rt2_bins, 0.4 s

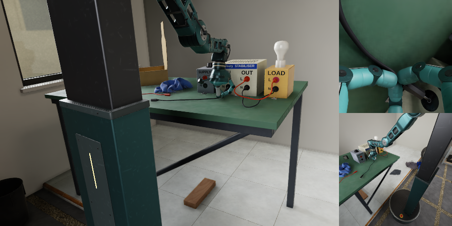R 612 80 8, 45 8 -89, 88 13 46, 0, tips 0 -7 134, 10 6 137, -6 4 137. Base. Camera -435 -523 305, 70 65 -30, 66 -74 -8

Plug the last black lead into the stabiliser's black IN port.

0 128 128 135 128 128 125 236 128 128 128 128 128 128 128 128 128 128 128 128
